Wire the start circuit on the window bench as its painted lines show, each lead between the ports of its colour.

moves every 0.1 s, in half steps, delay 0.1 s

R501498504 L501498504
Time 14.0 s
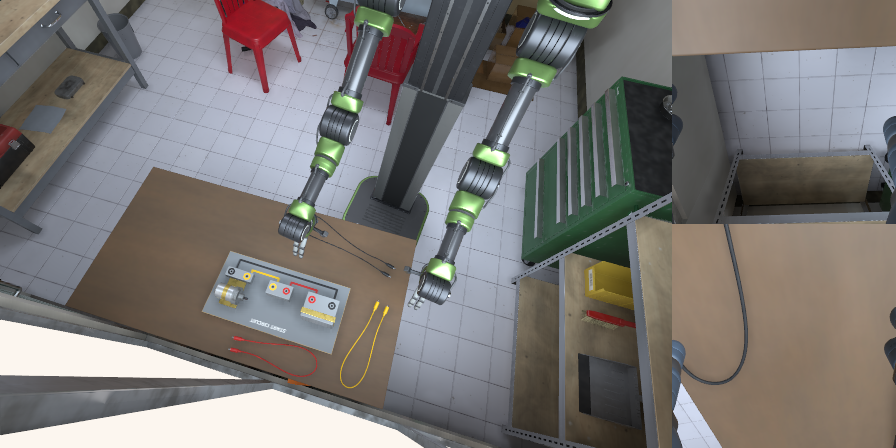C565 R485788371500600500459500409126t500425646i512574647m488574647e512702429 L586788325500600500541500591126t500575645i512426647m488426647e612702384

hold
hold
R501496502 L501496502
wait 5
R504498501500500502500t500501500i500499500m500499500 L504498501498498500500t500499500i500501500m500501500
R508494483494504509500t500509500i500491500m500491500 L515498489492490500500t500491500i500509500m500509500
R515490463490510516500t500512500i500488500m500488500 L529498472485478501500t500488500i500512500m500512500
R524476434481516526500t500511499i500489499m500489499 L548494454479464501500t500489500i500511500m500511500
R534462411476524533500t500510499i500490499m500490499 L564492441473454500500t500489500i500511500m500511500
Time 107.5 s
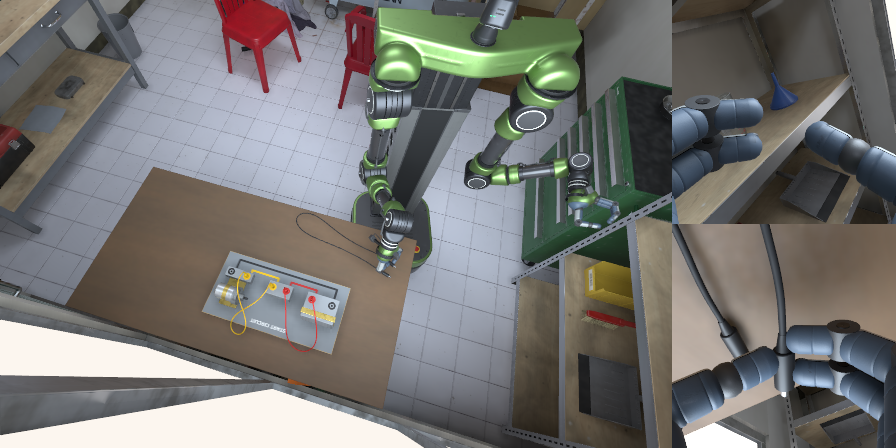C565 R563799351531594490568485572005t500488627i512510630m488511631e549786443 L734744366534488407418545465024t500521629i512480631m488480631e658786443

R482448500495536445500
R474442496495538445500
R466440494494538447500
R459438490494540447500
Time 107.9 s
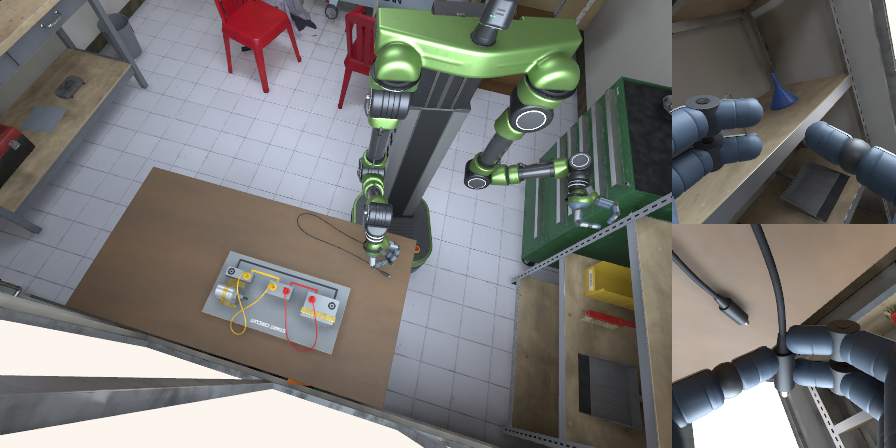C565 R559789349558578477574462556005t500488627i512510630m488511631e548786444 L734744366534488407418545465024t500521629i512480631m488480631e658786443

R453436489494540447500
R448434485494540447500
R440432484494538447500
R433430480494538447500
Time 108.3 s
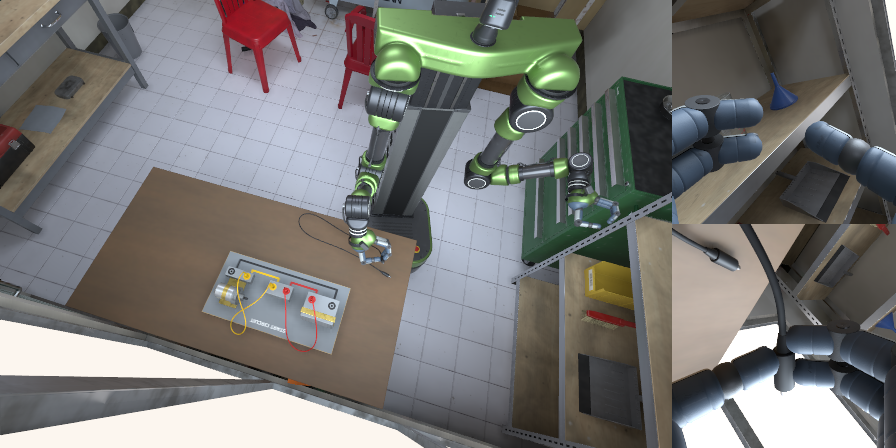C565 R551776346572555458569439539005t500488627i512510630m488511631e547786442 L734744366534488407418545465024t500521629i512480631m488480631e658786443

R425430480496538448500
R414436481496538448500
R403444485498538448500
R396452489499538446500
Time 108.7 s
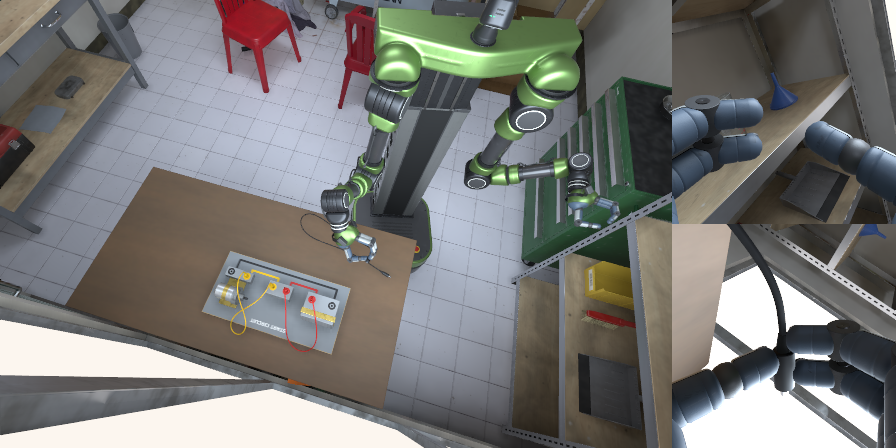C565 R536764342574530439554420526005t500488627i512510630m488511631e543785438 L734744366534488407418545465024t500521629i512480631m488480631e658786443

R389458492501538447500
R384464495501538445500
R381470498503536445500
R377476499503536445500
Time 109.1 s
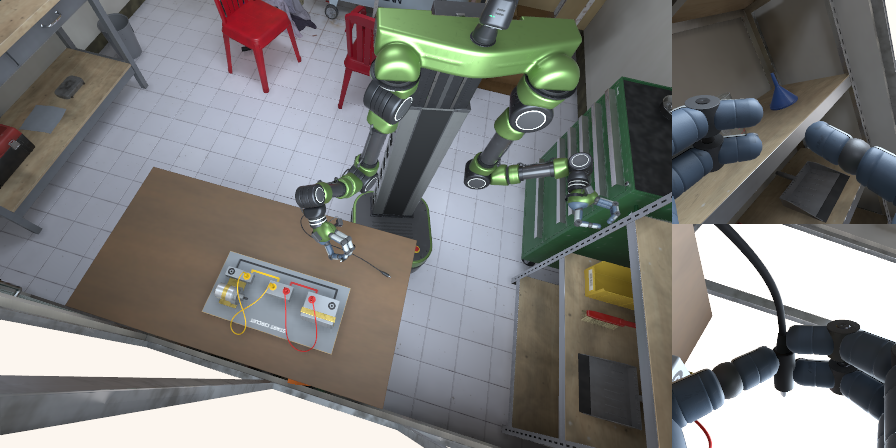C565 R515757340563506423528405515005t500488627i512510630m488511631e536784435 L734744366534488407418545465024t500521629i512480631m488480631e658786443

R374480501501534445500
R370484502501534443500
R368486503501534443500
R365490505501532443500
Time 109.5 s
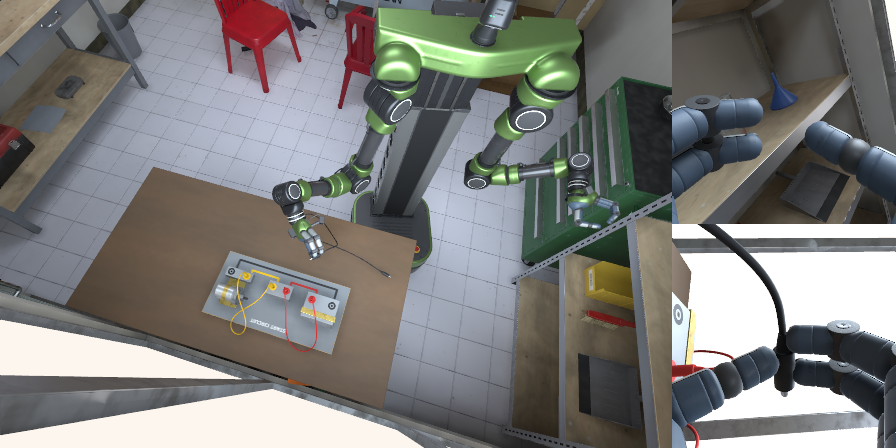C565 R491753339544488411495401511005t500488627i512510630m488511631e529783433 L734744366534488407418545465024t500521629i512480631m488480631e658786443

R363492506501530443500
R361494506502530441500
R358496507502528441500
R356498507502528439500
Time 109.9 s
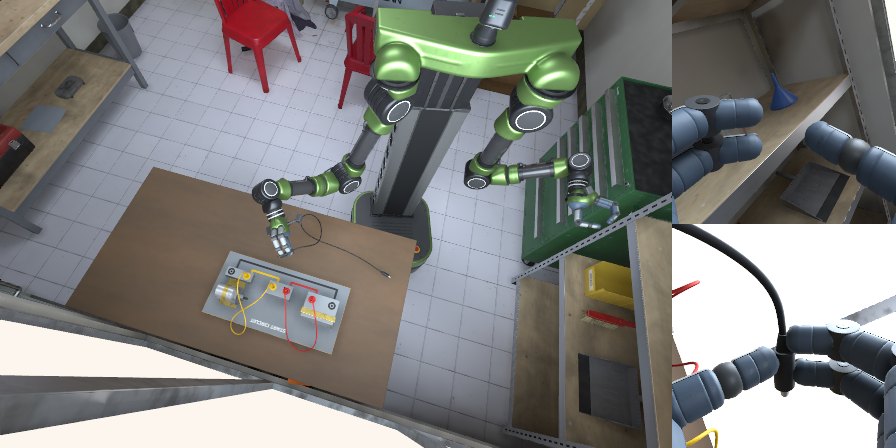C565 R465752340521477405462409514005t500488627i512510630m488511631e519780432 L734744366534488407418545465024t500521629i512480631m488480631e658786443

R356502507502526439500
R357506505502526439500
R359512503502524439500
R366522501503522437500
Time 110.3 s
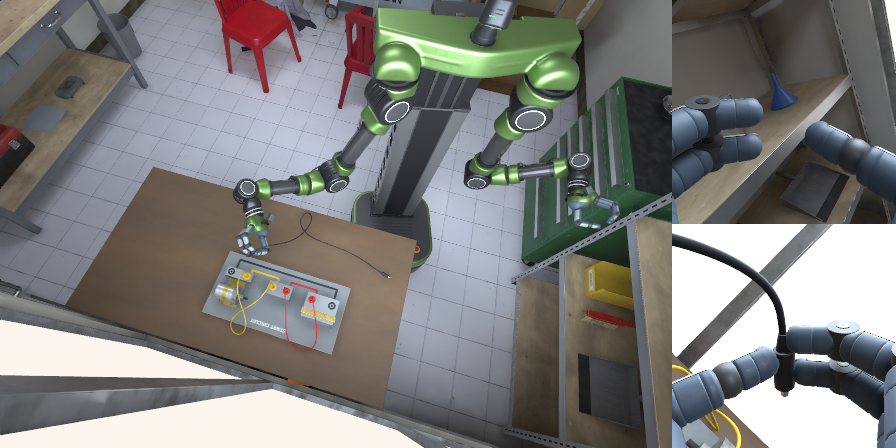C565 R438754340496475403433429521005t500488627i512510630m488511631e506774430 L734744366534488407418545465024t500521629i512480631m488480631e658786443

R379536500505518437500
R410560497507514436500
R439582496509512436500
R466598496509510438500
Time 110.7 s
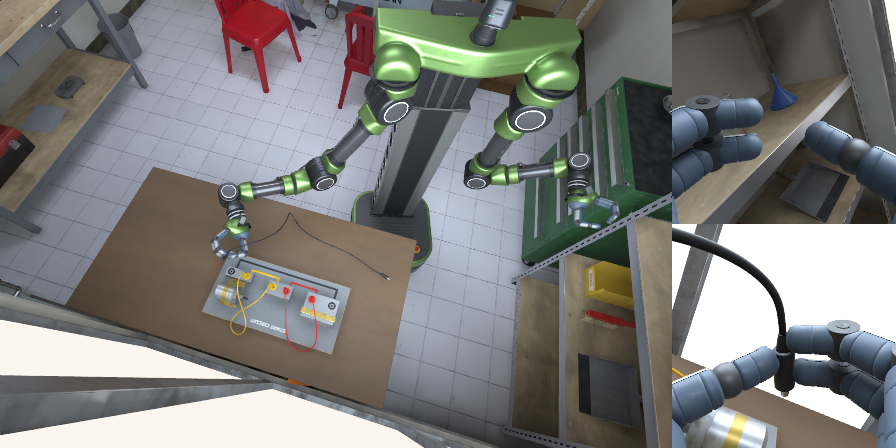C565 R419764339479484404412460526005t500488627i512510630m488511631e497768428 L734743366534488407418545465024t500521629i512480631m488480631e658786443

R483598496508510442500
R494590499508508450500
R500574500507506461500
R501546502506502477500
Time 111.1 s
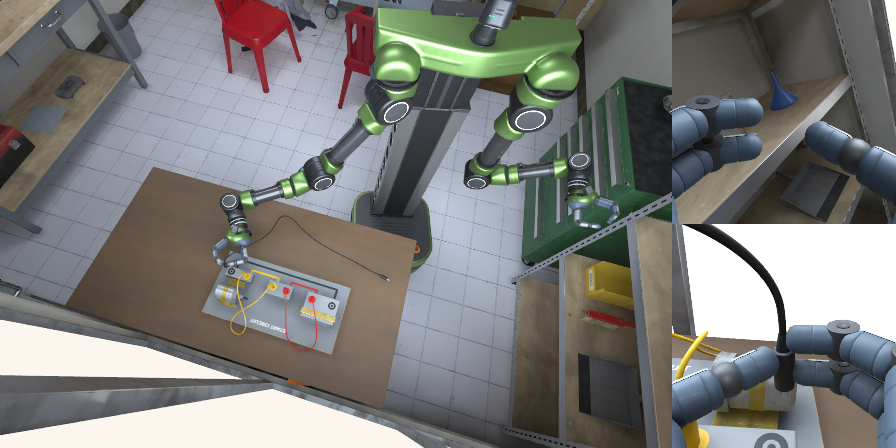C565 R416781339471497404405488529005t500488627i512510630m488511631e496767427 L734744366534488407418545465024t500521629i512480631m488480631e658786443

hold
R501502502
hold
hold
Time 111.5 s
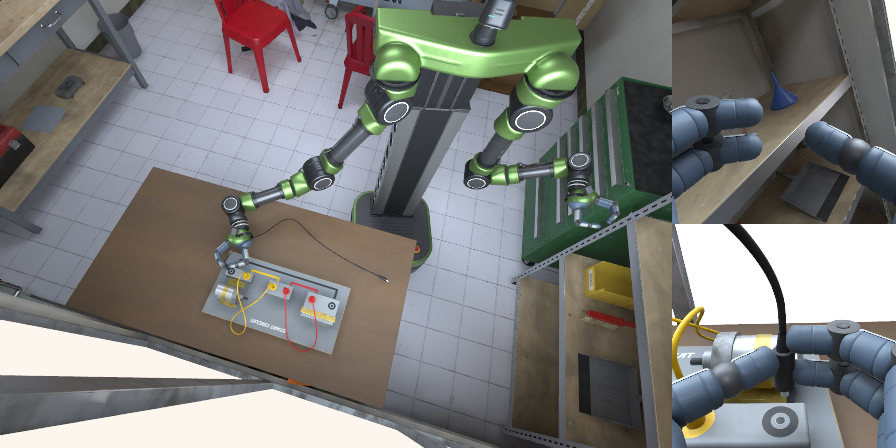C565 R416784339471500404405492529005t500488627i512510630m488511631e495767427 L734743366534488407418545465024t500521629i512480631m488480631e658786443

hold
hold
R504496501
R506496501
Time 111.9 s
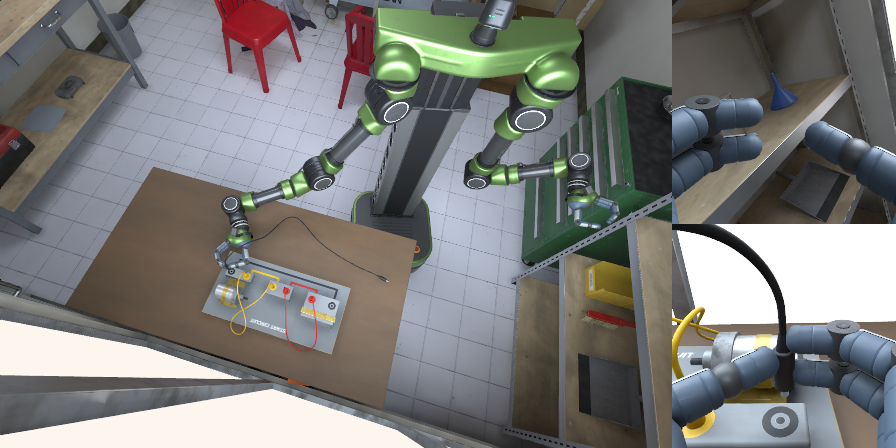C565 R416784339471500404405492529005t500488627i512510630m488511631e495767427 L734744366534488407418545465024t500521629i512480631m488480631e658786443

hold
hold
hold
R504512501
R504524501499502498500
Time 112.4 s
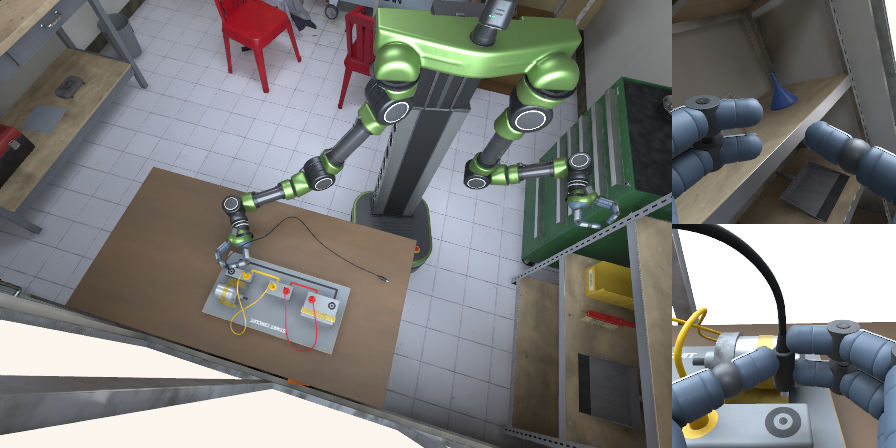C565 R417784339471500404405492529005t500488627i512510630m488511631e496767427 L734744366534488407418545465024t500521629i512480631m488480631e658786443

R504528501
R504522501
R502514500
R502510500
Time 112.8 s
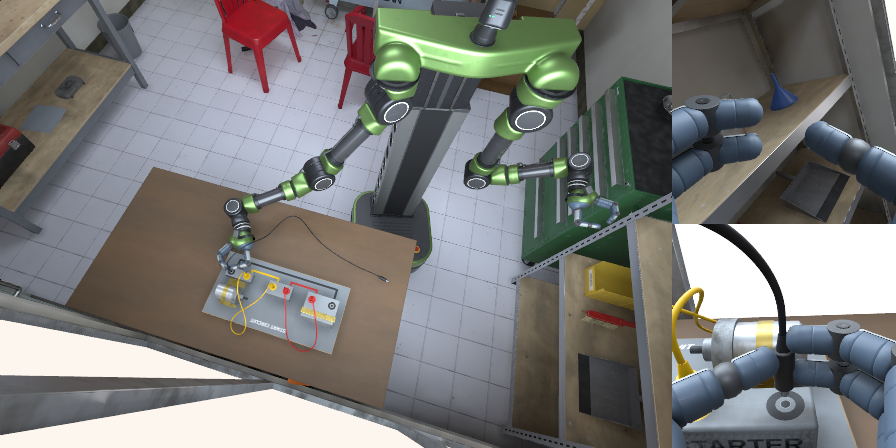C565 R417789339470499405405493530005t500488627i512510630m488511631e496767427 L734744366534488407418545465024t500521629i512480631m488480631e658786443

R501504502
hold
hold
hold
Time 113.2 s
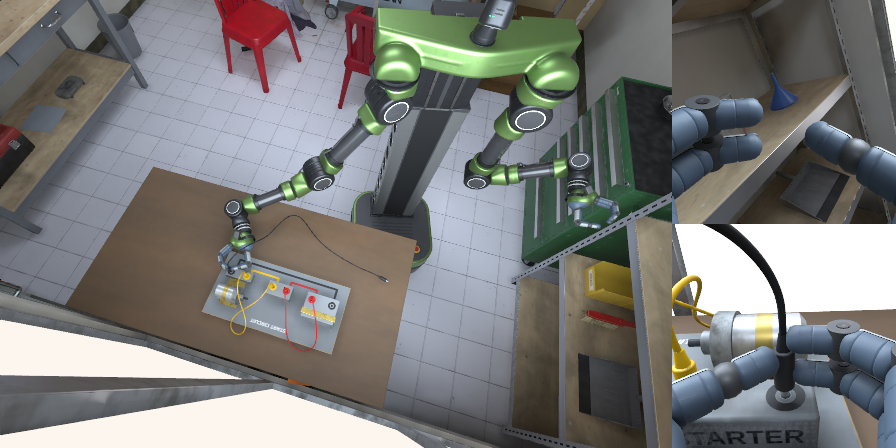C565 R417790339470499405405493530005t500488627i512510630m488511631e495767427 L734744366534488407418545465024t500521629i512480631m488480631e658786443

R501498502
R501500502
R501504502
R501508502
R501512502
R501516502
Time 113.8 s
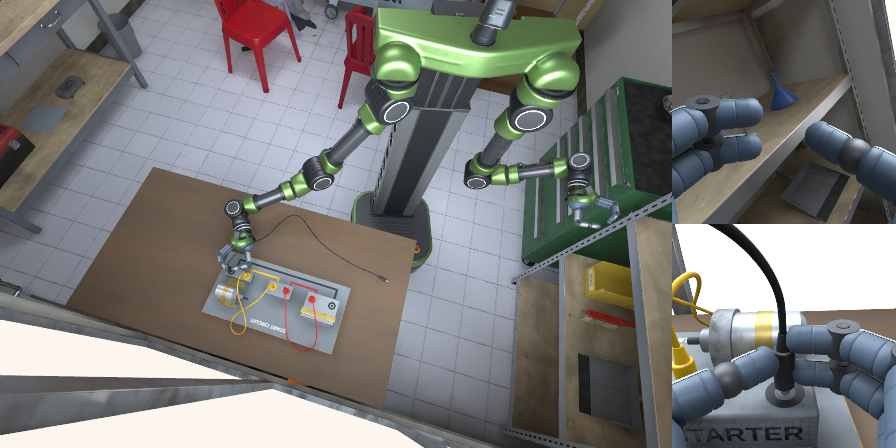C565 R417791339470499405405493530005t500488627i512510630m488511631e495766426 L734744366534488407418545465024t500521629i512480631m488480631e658786443

R501518502
R502520500
hold
hold
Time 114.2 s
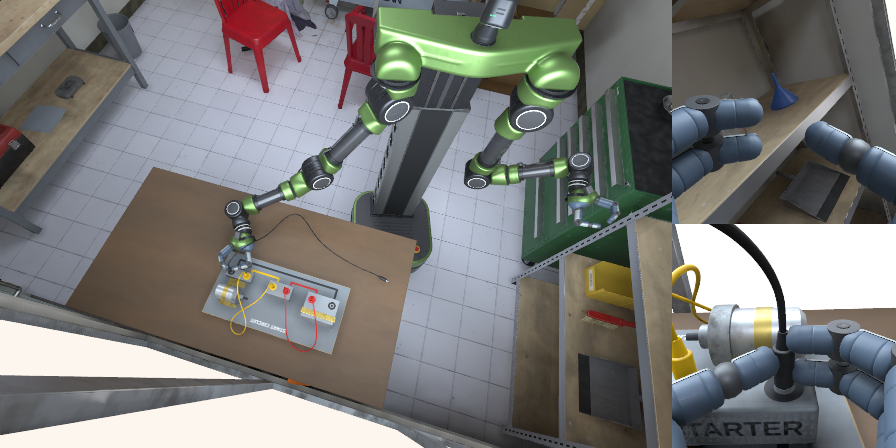C565 R417792339470499405405493530004t500489626i512510630m488511631e494765426 L734744367534488407418544465024t500521629i512480631m488480631e658786443

hold
R502518500
R502520500
R502520500
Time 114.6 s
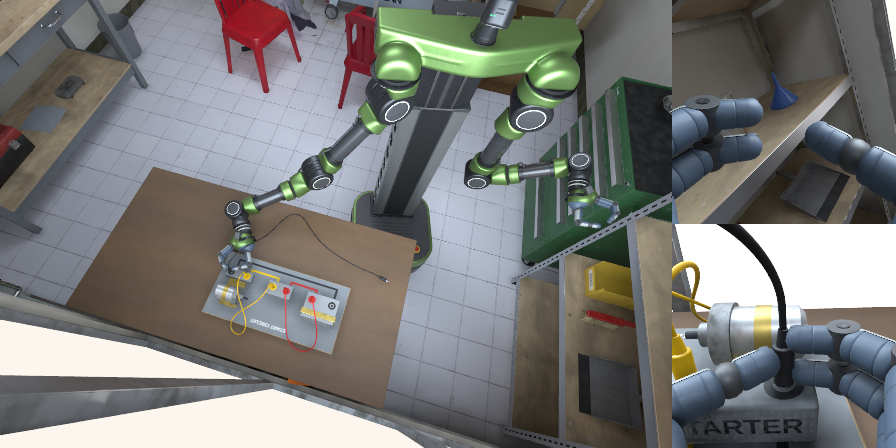C565 R417793339470499405405493530004t500489626i512510630m488511631e493765426 L734744366534488407418544465024t500521629i512480631m488480631e658786443

hold
hold
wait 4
R501502502
R501494502
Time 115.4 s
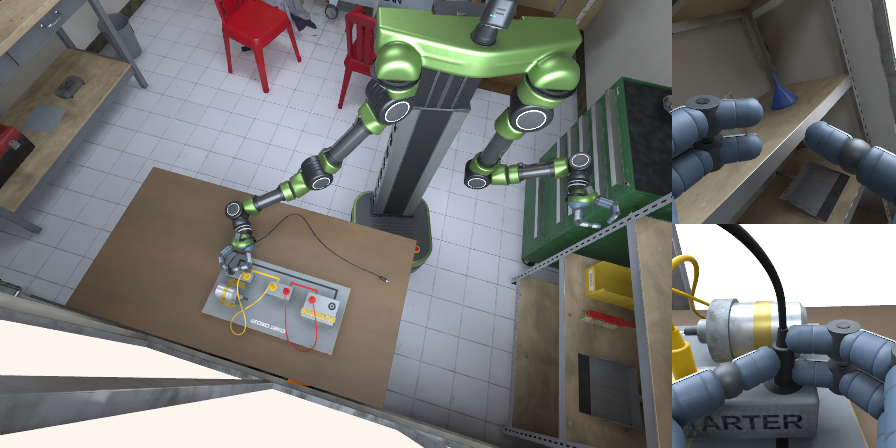C565 R417793338470499405405493530004t500489626i512510630m488511631e493765426 L734744366534488407418544465024t500521629i512480631m488480631e658786443

R501490502
R501490502
R501490502500500502500
hold
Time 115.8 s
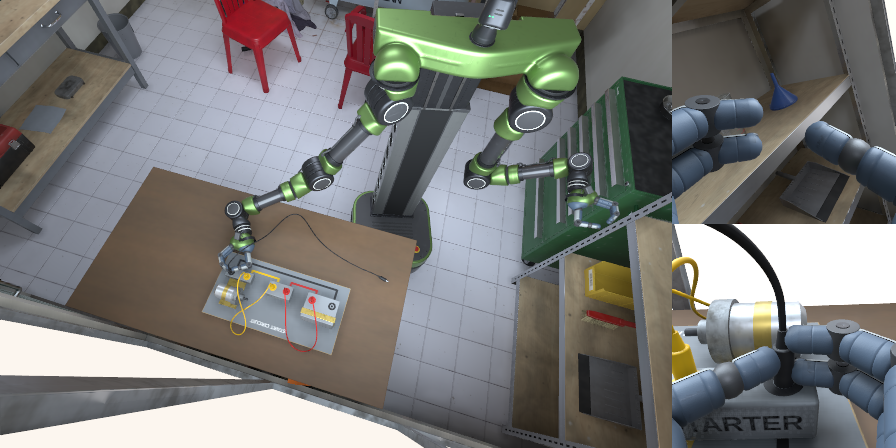C565 R417793338470500405405493530004t500489626i512509630m488511631e495766426 L733743366534488407418545465024t500521629i512480631m488480631e658786443

hold
hold
R501494502
hold
R501496502
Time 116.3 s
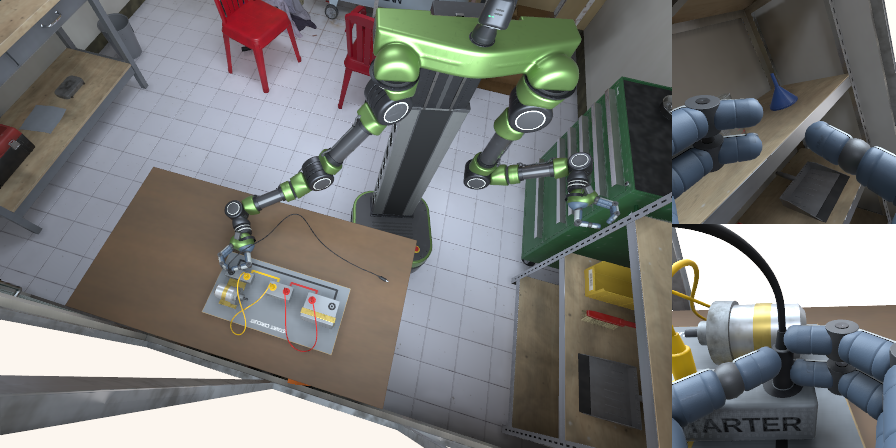C565 R417792339470499405405493530003t500490626i512509630m488510630e495766426 L733743366534488407418545465024t500521629i512480631m488480631e658786443

R501500502
R501504502
R501510502
R501512502
hold
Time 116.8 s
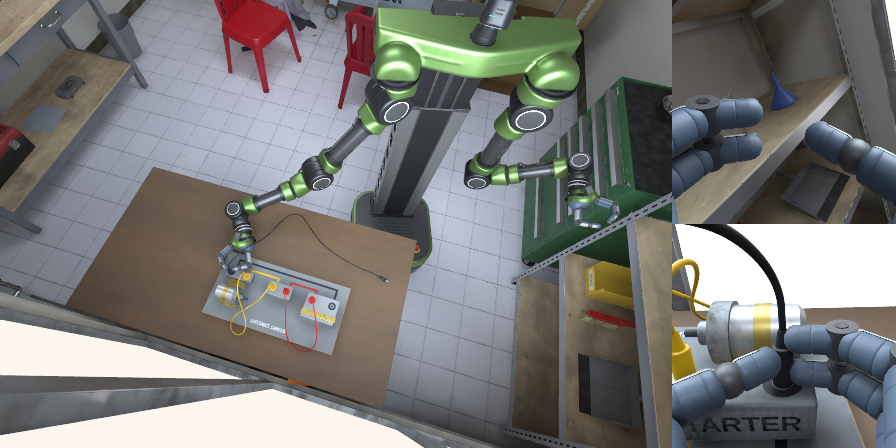C565 R417793339470499405405492530003t500490626i512509630m488510630e494765426 L734744366534488407418545465024t500521629i512480631m488480631e658786443

hold
R502504500
R502498500
R502496500
R501494502
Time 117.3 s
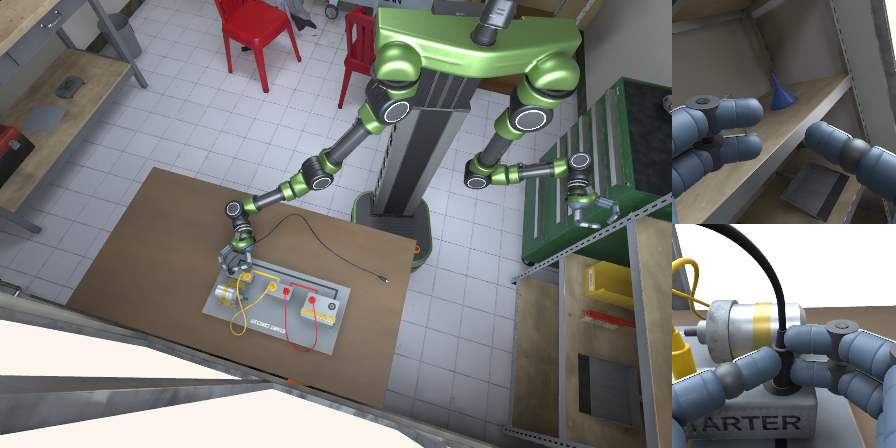C565 R417792339470499405405493530003t500490626i512509630m488510630e494766426 L734744366534488407418545465024t500521629i512480631m488480631e658786443

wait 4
Rt500507497i500493496m500492496
Rt500502499i500498499m500497499
Rt500499500i500501500m500501500
R502496500t500498500i500502500m500502500
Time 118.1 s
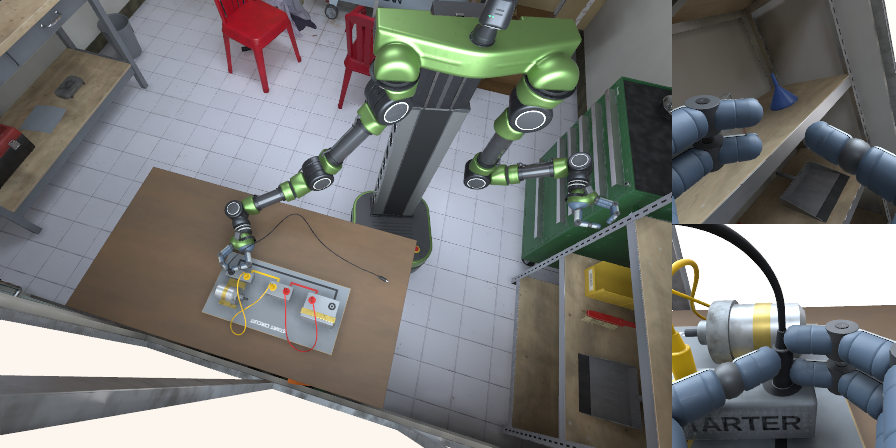C565 R417792339470499405405493530003t500489626i512509630m488510631e495766427 L734743366534488407418545465024t500521629i512480631m488480631e658786443

Rt500497500i500504500m500504500
Rt500496500i500505500m500505500
Rt500493502i500507500m500506500
Rt500494503
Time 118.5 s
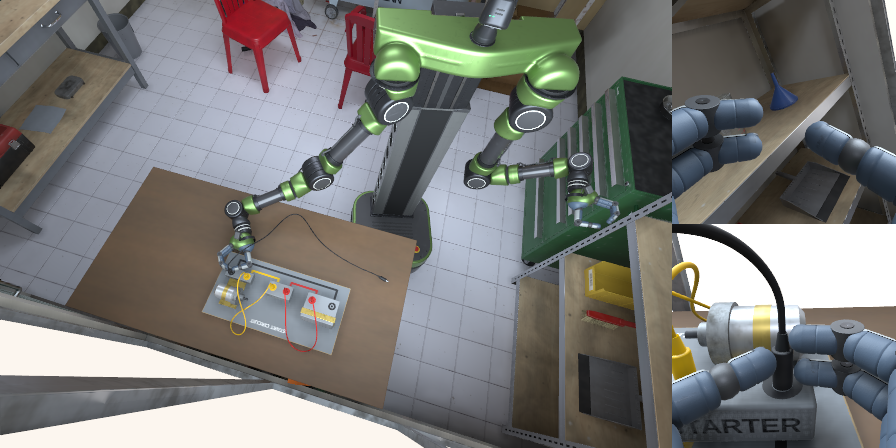C565 R417792339470499405405493530011t500485626i512513630m488514631e494766426 L734744366534488407418545465024t500521630i512480631m488480631e658786443

Rt500497503
R501496502
R501494502
hold
